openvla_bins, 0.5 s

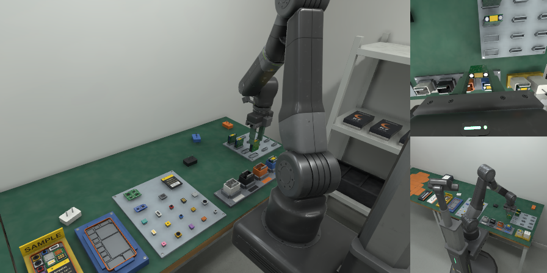R 207 12 1077, -7 87 49, 74 -28 60, 44. Base. Camera 643, 6 -87 -48

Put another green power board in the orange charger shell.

139 158 66 128 128 128 78 128 128 128
